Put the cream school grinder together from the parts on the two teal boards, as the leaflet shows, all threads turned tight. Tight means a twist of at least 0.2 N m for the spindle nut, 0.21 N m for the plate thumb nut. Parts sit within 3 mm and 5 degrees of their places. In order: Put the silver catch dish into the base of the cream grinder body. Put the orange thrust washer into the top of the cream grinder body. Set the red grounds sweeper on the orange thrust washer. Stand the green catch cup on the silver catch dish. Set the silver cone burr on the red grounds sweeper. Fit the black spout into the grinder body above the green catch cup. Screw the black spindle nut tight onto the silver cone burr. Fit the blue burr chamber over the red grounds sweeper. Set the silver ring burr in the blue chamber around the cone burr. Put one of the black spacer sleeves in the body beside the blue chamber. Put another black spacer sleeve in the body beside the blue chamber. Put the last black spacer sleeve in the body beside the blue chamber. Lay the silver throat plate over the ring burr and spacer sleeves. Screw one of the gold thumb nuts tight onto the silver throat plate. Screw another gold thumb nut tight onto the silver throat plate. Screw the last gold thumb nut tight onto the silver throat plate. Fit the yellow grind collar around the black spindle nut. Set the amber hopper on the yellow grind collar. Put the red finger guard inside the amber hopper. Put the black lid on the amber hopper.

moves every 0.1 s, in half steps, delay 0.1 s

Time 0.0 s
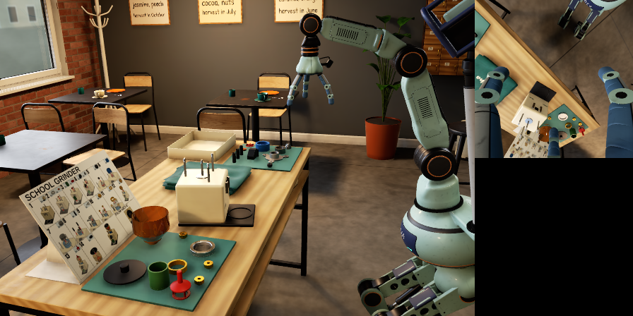C519 R564577632500600499500499400142t500418647i571541647m429541647e645545623

hold
R500496500
R500486500e500488500
R500474500e502472500
R500464500e502460500
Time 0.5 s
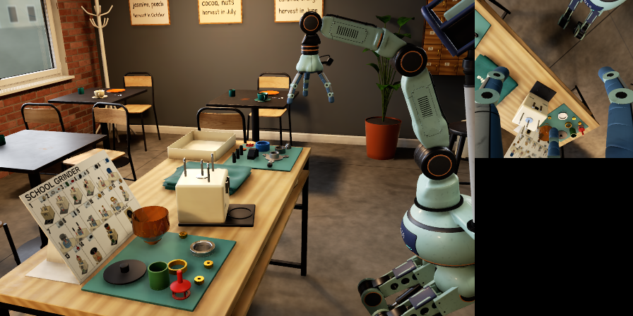C519 R564574632500600499500499400142t500418647i571541647m429541647e645542623

R500456500e500460500
R500446500e494462501
R498452500e496462501
R498454500e498460500
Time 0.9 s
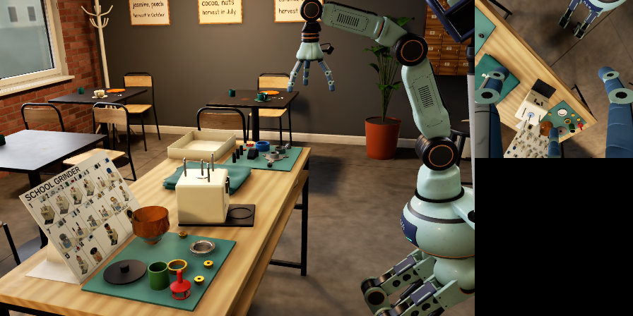C519 R564563632500600499500499400142t500418647i571541647m429541647e644534623

R500456500e500458500
R500456500e502458500
R500458500e502456500
R498460500e502456500
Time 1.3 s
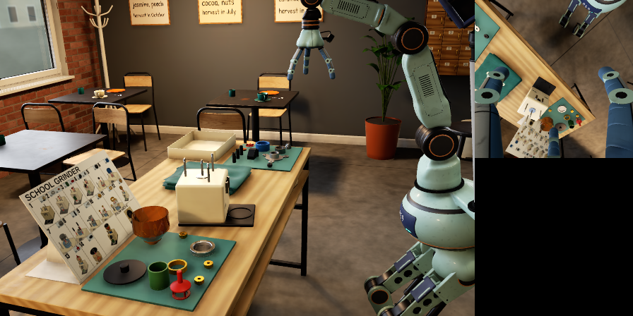C519 R564554632500600499500499400142t500418647i571541647m429541647e644524623

R498456500e502454500
R500454500500500502500e504450499
R500456500e506450499
R500460500e504450499
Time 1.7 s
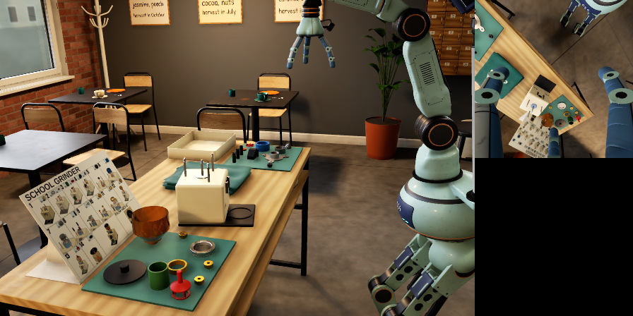C519 R563544632499600500500500400142t500418647i571541647m429541647e644514623

R500462500e504450499
R498466500e504450499
R500476500e508450499
R500488500500500498500e506462499
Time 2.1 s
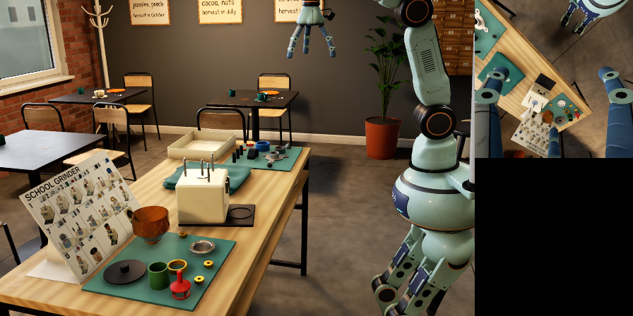C519 R563537632499600500500500400142t500418647i571541647m429541647e645506623

R500498500
hold
hold
hold
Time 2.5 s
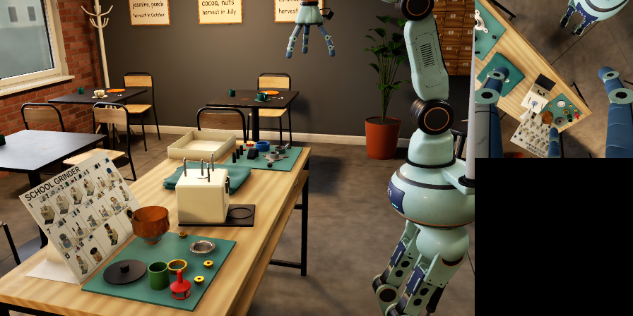C519 R564537632500600499500499400142t500418647i571541647m429541647e646501623

hold
hold
hold
hold
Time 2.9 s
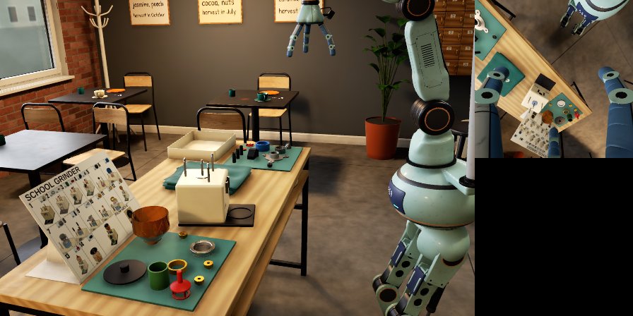C519 R563536632500600499500499400142t500418647i571541647m429541647e646501623

hold
hold
hold
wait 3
B501499500
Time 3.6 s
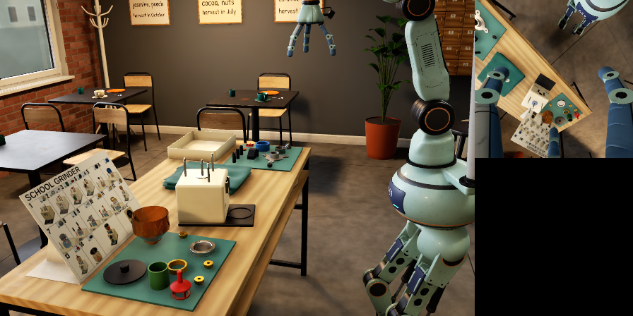C519 R563536632500600499500499400142t500418647i571541647m429541647e646501623

B508496498
B517491496
B527485494
B537480493
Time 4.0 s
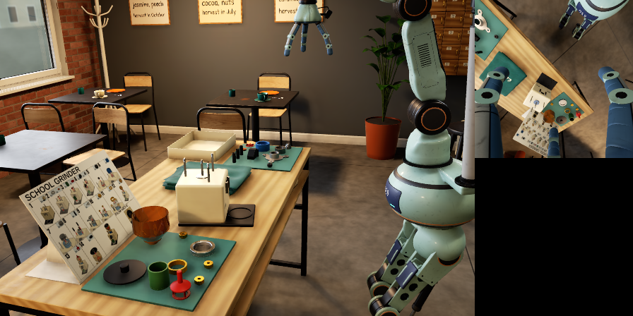C519 R560536635500600500499500400142t500418647i571541647m429541647e643501625

B545476491
B550473490
B554471489
B556470488
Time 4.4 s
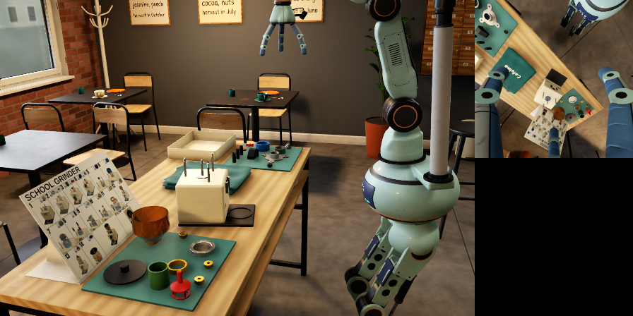C519 R539536649500600499496499400142t500418647i571541647m429541647e624501636

B556470488
B555470489
B552472489
B547475490
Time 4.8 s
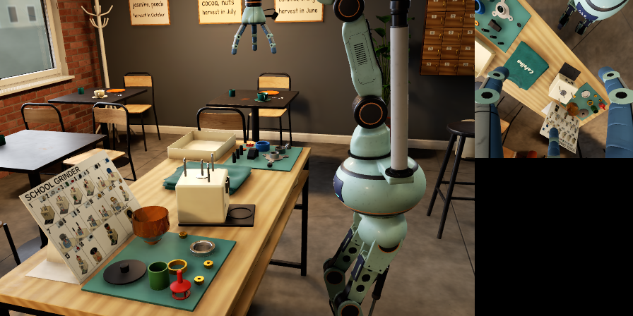C519 R512536670500600499492499400142t500418647i571541647m429541647e594501655

B541478491
B533482493
B524487495
B515492497
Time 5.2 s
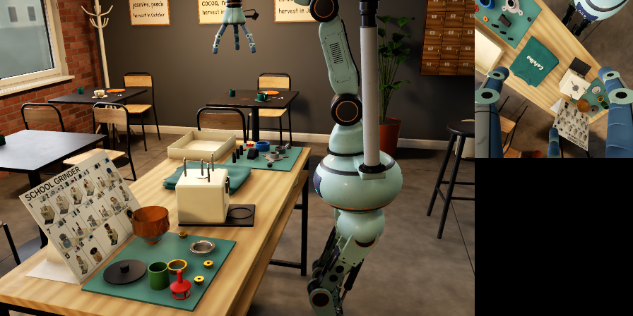C519 R498536682500600499490499400142t500418647i571541647m429541647e580501664

hold
hold
hold
hold
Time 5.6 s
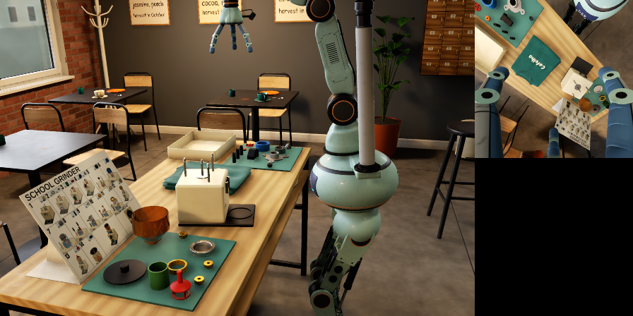C519 R498536682500600499490499401142t500418647i571541647m429541647e579501665

hold
hold
hold
hold
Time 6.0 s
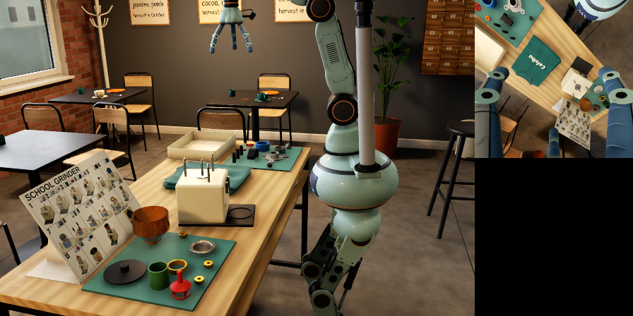C519 R497536682500600499490499401142t500418647i571541647m429541647e579501665

hold
hold
R496510486t500508500i493496500m507496500
R494522469t500512500i490494500m510494500
R489536447t500511500i490494500m510494500
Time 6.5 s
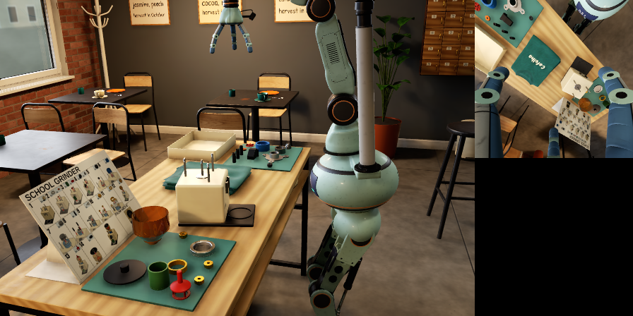C519 R497537681500600499490499401142t500420647i569540647m431540647e579501665

R483550432500498500500t500509499i491495499m509495499
R479560420t500506500i491495500m509495500
R481564414500496500500t500505500i490495500m510495500
R480564412t500505500i491495500m509495500
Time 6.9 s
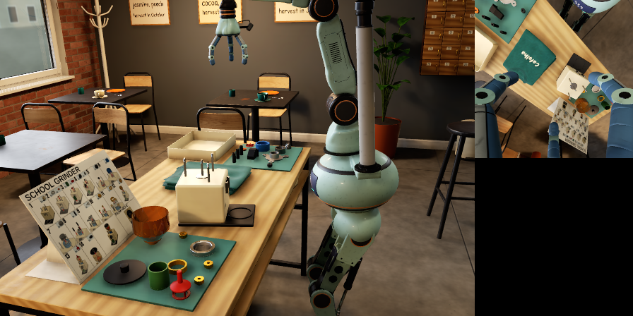C519 R494547667500600500491500400115t500434647i556532647m444532647e580501663

R480562412498496502500t500507500i496498500m504498500
R479562414498494502500t500508500i497498500m503498500
R478564412498494502500t500500501i496497500m504497500
R478564412498494500500t500509500i482489498m518489498
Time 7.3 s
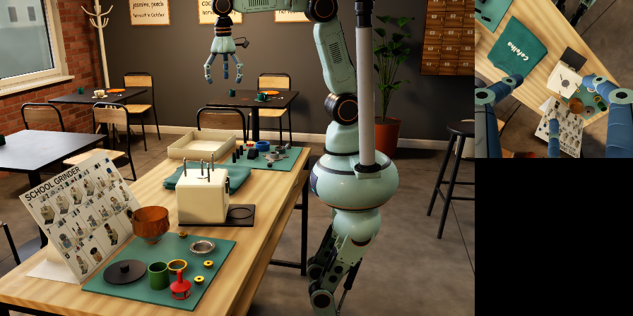C519 R489563645500600501495501400097t500442647i549528647m451528647e575502658

R480564412498494500500t500502500i500499500m501500500
R480564410498494502500t500506499i497498500m503498500
R480564410500494502500t500499499i509505500m491505500
R478564412500494500500m494503500
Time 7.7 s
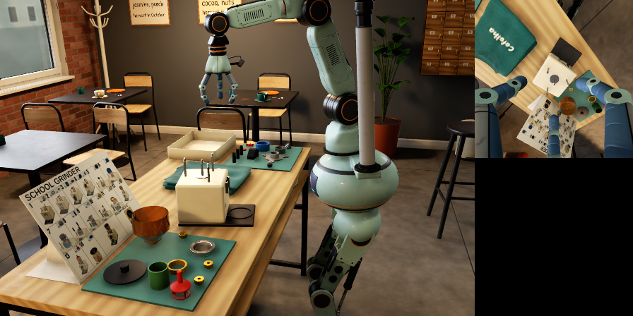C519 R485578625499600501499501400084t500446647i542524647m458524647e566505652

R479562414498494500500t500498500
R481564414498494502500i502502500
R481566414498494502500
R481568416498494500500
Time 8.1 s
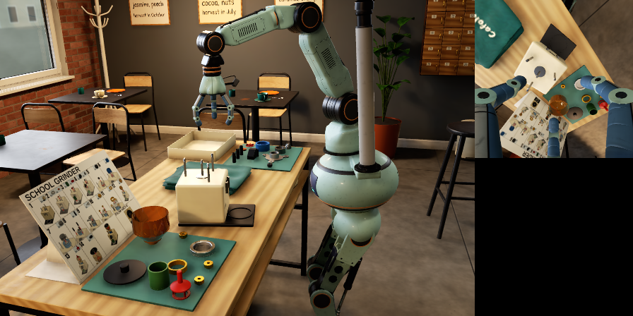C519 R480592606499600501504501400093t500445646i547527646m453527647e556512642

R481570418498494500500
R479574420498494502500
R480578422500494502500
R482578426500494500500
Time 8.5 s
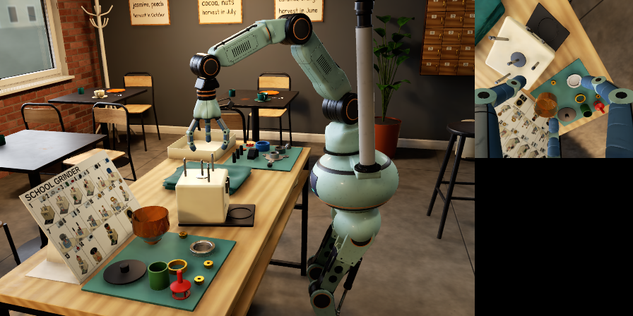C519 R476608588499600501508501400094t500445647i547528646m452527647e546522631

R484580427498494502500
R485586433498494502500
R486590437500494502500
R485594444500494500500
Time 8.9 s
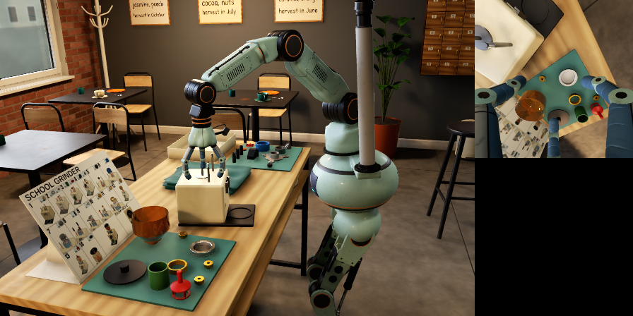C519 R473624574499600501512501401094t500445647i547528646m452527647e541532622

R487596447498494500500
R488598453
R490598457498498502500
R491598463
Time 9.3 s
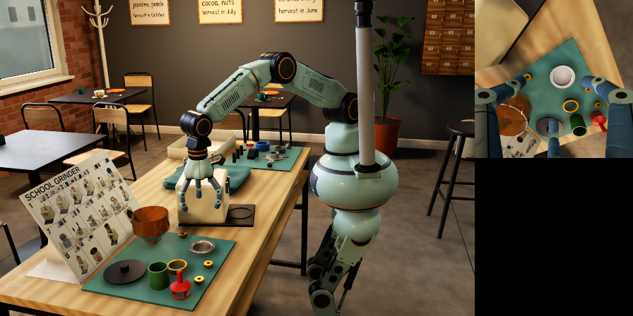C519 R470648561499600501516501401094t500445647i547528646m452527647e533553610

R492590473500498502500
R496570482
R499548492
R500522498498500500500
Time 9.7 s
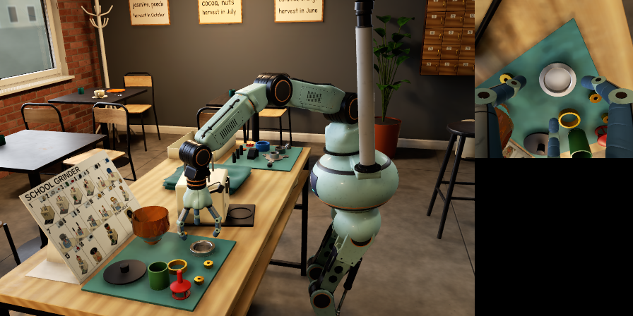C519 R469665556498600502517502402094t500445647i547528646m452527647e530566606

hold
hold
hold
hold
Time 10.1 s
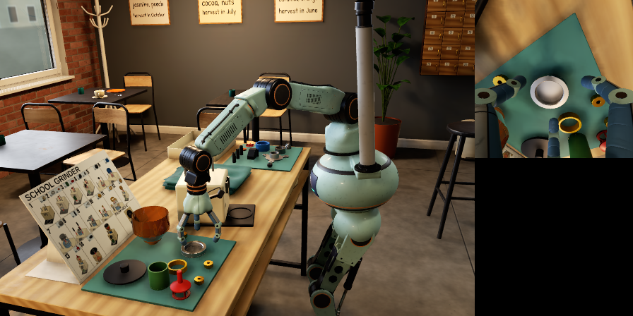C519 R469667556498600501517501401094t500445647i547528646m452527647e530566606

hold
R511498491
R525498477500498500500
R543494460500492500500
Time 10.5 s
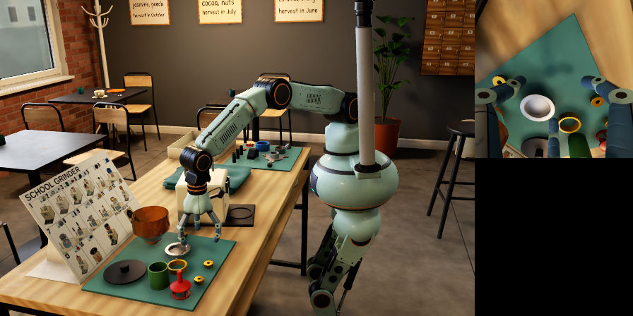C519 R471667555498600501517501402094t500445647i547528646m452527647e531565605

R557492446500486500500
R566490437500482500500
R572490432500482500500
R570490432500482500500
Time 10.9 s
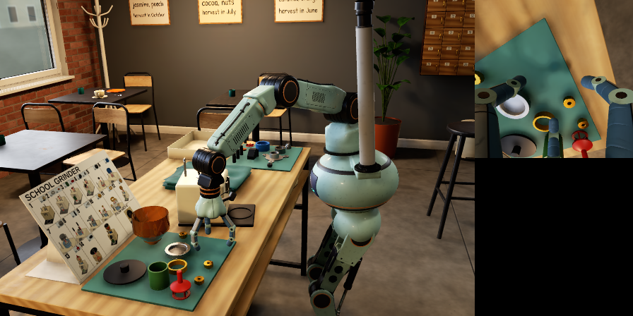C519 R482666544498600501526501404094t500445647i547528646m452527647e536563600

R563492441500484500500
R549494455
R531494472500496498500
R514498486
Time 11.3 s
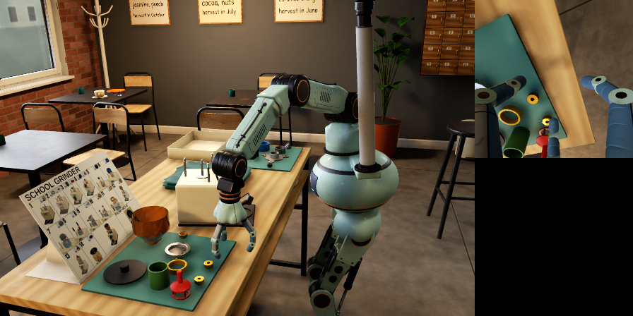C519 R496664531498600501537502407094t500445647i547528646m452527647e544562593

R503500496
hold
hold
B501500499
B506501489
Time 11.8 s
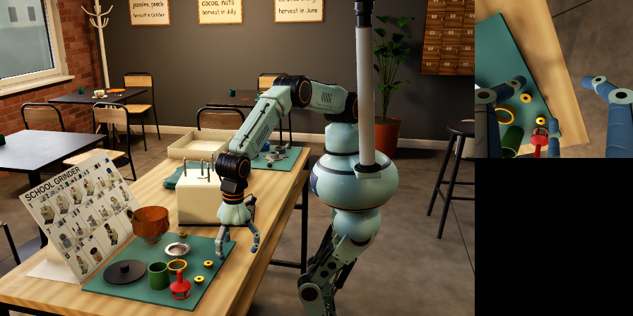C519 R497663530499600501537501407094t500445647i547528646m452527647e544562593

B515502472
B524503455
B529503446
B530503445
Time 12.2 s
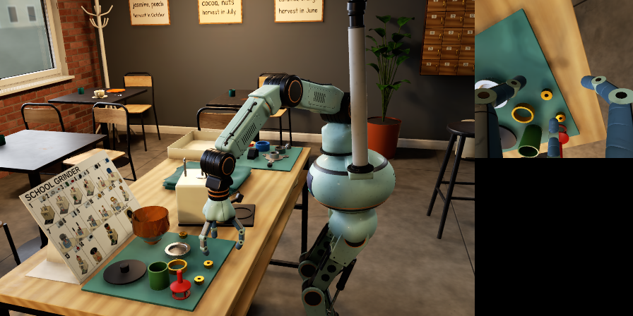C519 R477663540498600501528501404094t500445647i547528646m452527647e527562600

B524502455
B515501471
hold
hold
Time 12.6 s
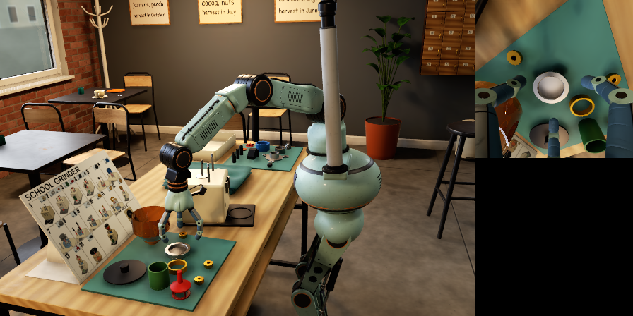C519 R454664556499600501516501401094t500445647i547528646m452527647e514562607

hold
hold
hold
hold
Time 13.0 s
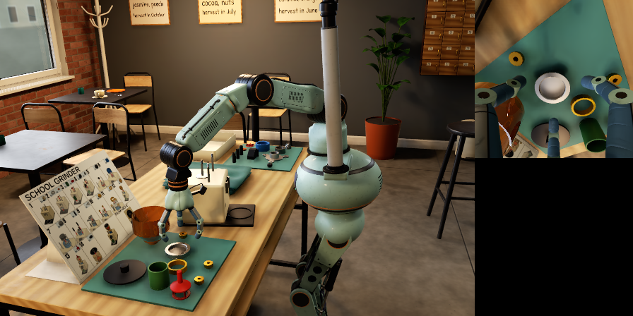C519 R455663555499600501517501401094t500445647i547528646m452527647e515562607

hold
R497514496
R491532495
R485548492
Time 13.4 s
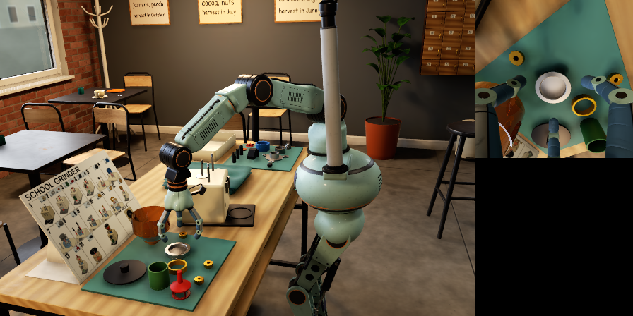C519 R455664555499600501517501401094t500445647i547528646m452527647e515563606

R485552492
R491546495
R496532499
R498516500
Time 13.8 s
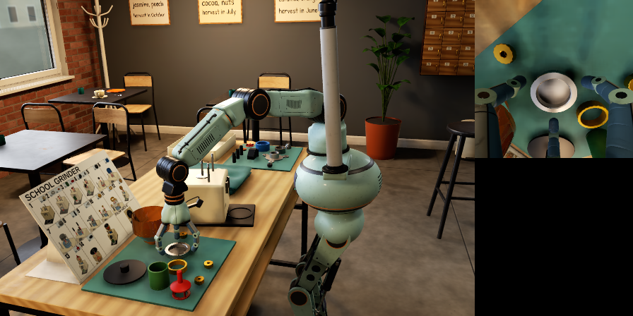C519 R452676554499600501517501401094t500445647i547528646m452527647e512575605

R500506500
hold
Rt500507500i495497500m505497500
Rt500513499i489494499m510494499
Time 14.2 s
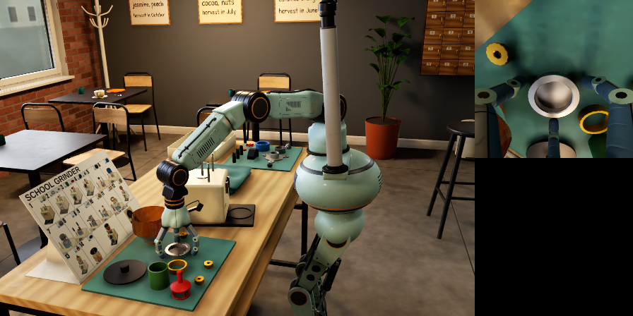C519 R452677554499600501517501401092t500446647i547527646m453527647e512576605

Rt500512498i490494498m510494498
Rt500511493i490494493m511494493
Rt500503500i494496498m506497498
Rt500509501i489493500m511493500
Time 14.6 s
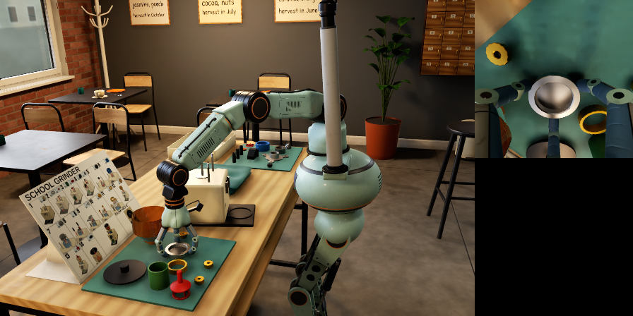C519 R452677554499600501517501401075t500455643i539523643m460523643e512576605

Rt500515500i481489499m519489499
Rt500518498i478488497m522487497
Rm522487495
hold
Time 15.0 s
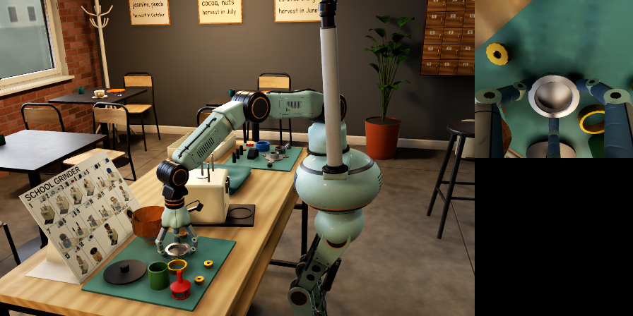C519 R452677554499600501517501401073t500456646i538522646m461523646e512576604

Rt500517496
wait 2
R500486500
R502468502
R515448504
R531436508500498500500
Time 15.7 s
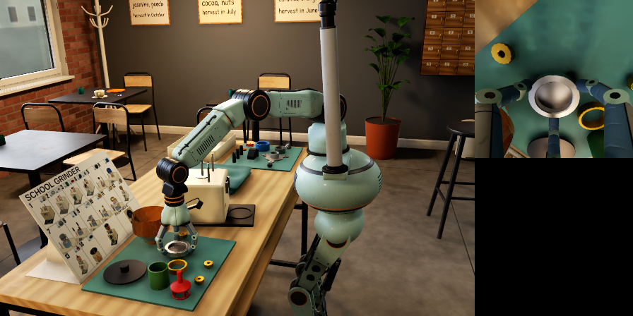C519 R453672554499600501517501401073t500456646i538522646m461523646e513570605

R556438515500496500500
R582454524500494500500
R596472528500492500500
R603486529502490500500
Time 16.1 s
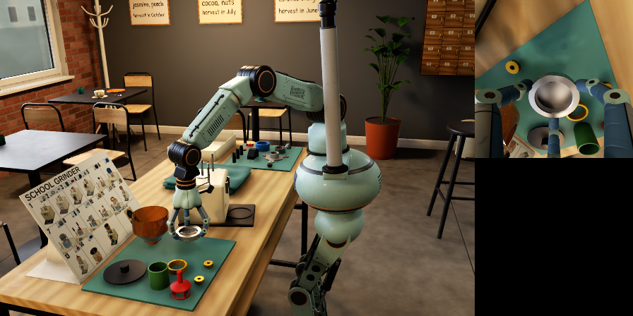C519 R466661558498600500520501402073t500456646i538522646m461523646e521547609

R603496531502490500500
R599500535500490500500
R595504548500490500500
R586506559502490500500
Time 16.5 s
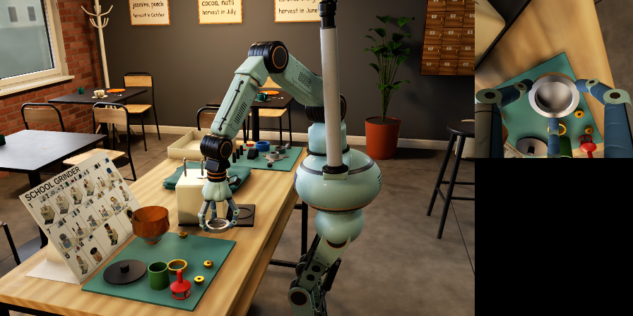C519 R486660564496600500527501404073t500456646i538522646m461523646e529536611

R574506573502490500500
R561504583502490500500
R548504592502490500500
R535504598502490500500
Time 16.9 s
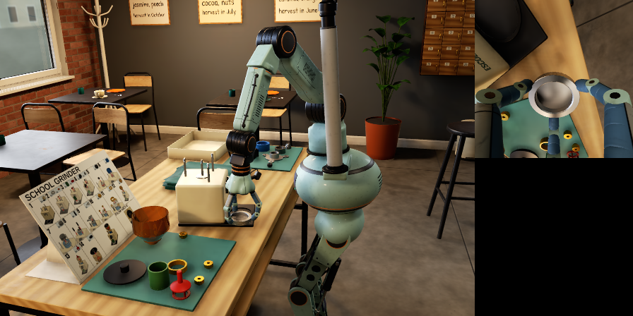C519 R504661582495600500535502406073t500456646i538523646m461523646e536524620

R526504604500492500500i479487494m521486494
R518504605500492500500
R509504598502494500500
R503504586502496500500
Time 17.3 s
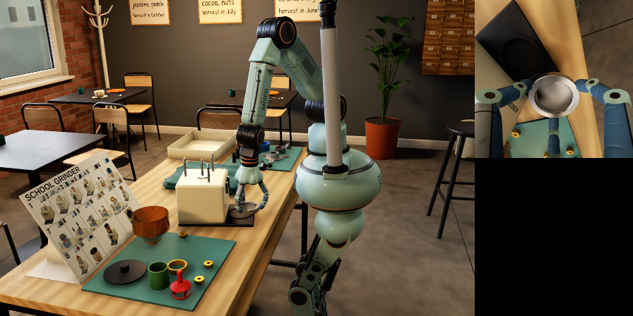C519 R509662605495600500541502409073t500456646i538522646m461522646e535519631

R498502565
R498502545
R499500520
hold
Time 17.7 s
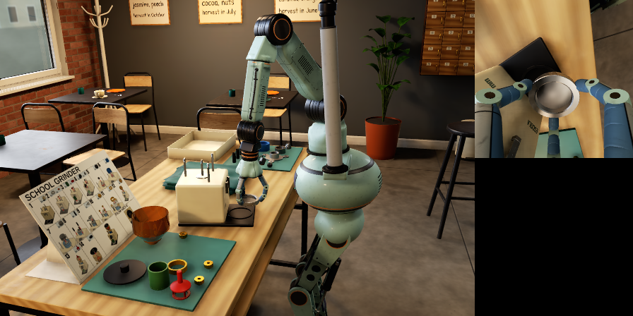C519 R509663617495600500542502409073t500456646i538522646m461522646e534518636

R500498500
hold
R498502500
R494510501
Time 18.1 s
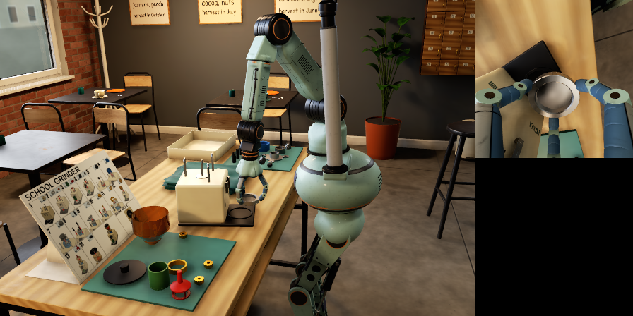C519 R509663617495600500542502409073t500456646i538522646m461522646e533518636

R486518502
R476528501
R470534502502500500500
R472534504
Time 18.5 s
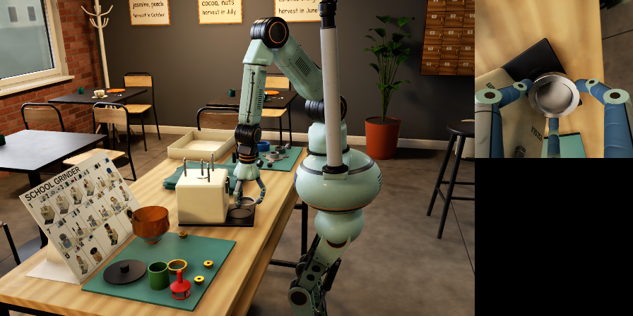C519 R506667618495600500542502409073t500456646i538522646m461522646e530521635

R478530503
R490524499
R498516498
R500508500
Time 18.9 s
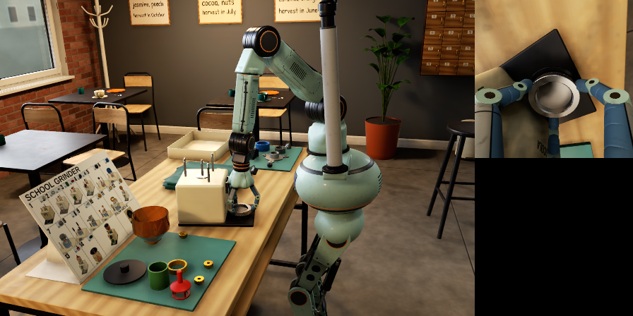C519 R501674618495600501542503409073t500456646i538522646m461522646e523527633

R500502500
hold
hold
Rt500509499i490494499m511494499
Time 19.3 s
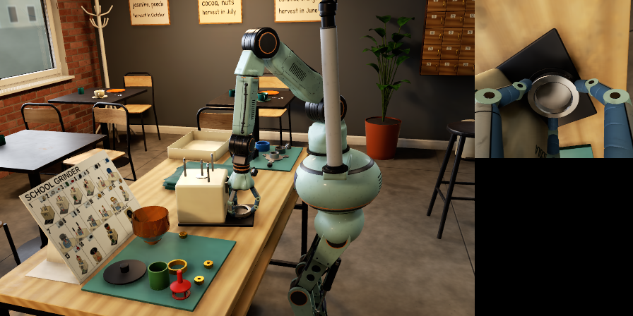C519 R502675618495600501542503409073t500455646i537522645m460521646e523528633

Rt500501500i500500501m501500500
R498502500500500500500t500498500i502501501m499502500
Rt500497500i504502501m497503500
Rt500496500i507504501m497503500
